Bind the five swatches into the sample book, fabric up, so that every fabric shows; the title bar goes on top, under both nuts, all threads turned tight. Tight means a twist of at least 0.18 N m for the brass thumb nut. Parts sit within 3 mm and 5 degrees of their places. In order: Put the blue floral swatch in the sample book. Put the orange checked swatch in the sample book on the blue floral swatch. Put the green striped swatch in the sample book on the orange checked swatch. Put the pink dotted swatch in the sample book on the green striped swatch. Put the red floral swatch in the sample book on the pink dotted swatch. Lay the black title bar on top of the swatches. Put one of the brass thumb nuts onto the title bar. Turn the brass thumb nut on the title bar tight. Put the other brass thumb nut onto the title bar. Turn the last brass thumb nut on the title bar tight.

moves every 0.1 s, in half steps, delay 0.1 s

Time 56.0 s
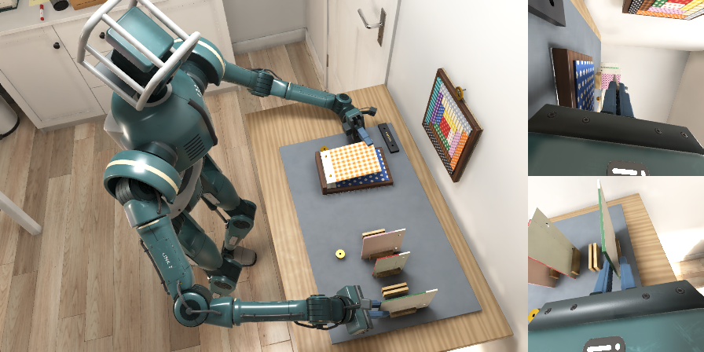C555 R553796336581557515518500402008e434757331 L562789470534495406482402499003e472773534

hold
hold
hold
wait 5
R500486500 L500512500502500502527
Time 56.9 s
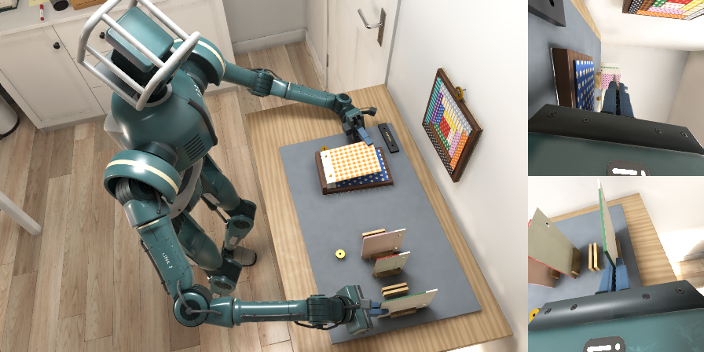C555 R553796336581557515518500402003e434757331 L562789470534495406482402499003e472773534

R500466500 L500522500506500505500
R500438500 L500520498513500511500
R498416504 L502516498522498518500
R493402511500498500500 L502514498528498523500
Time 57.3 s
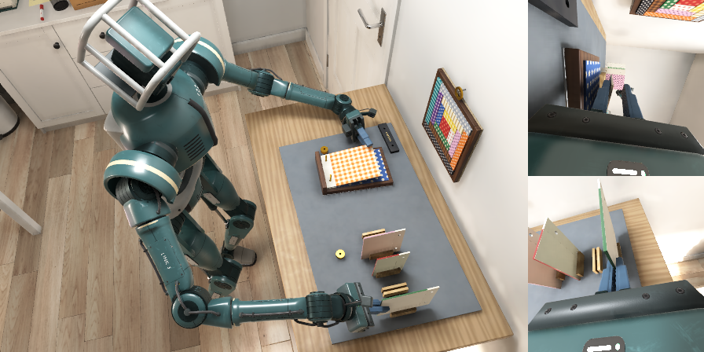C555 R553789336581557515518500402003e434755329 L562793470534502406487401493027e472773534

R490400523500496502500 L502514498530498523500
R482406540499486508500 L502512498528498523500
R474416556501474512500 L504512502526500521500
R467430571502466516500 L519508510517500514500
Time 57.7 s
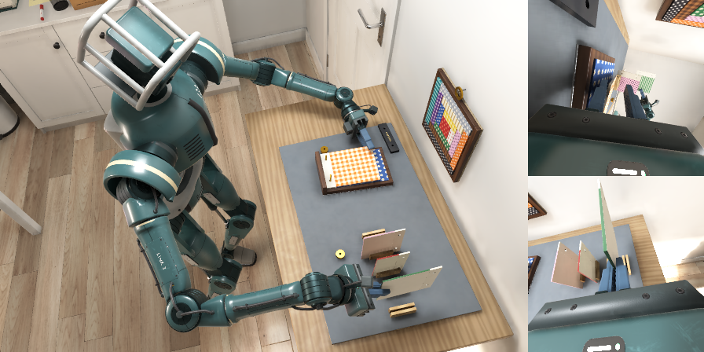C555 R550765343577560521526500403003e434745325 L563796469533530410506405470030e476764542

R461446586502460518500 L537500516
R456464596500456520500 L542482524502500502500
R454476600500454522500 L533456528502504498500e526468501
R452488600502452524500 L499434508505516488500
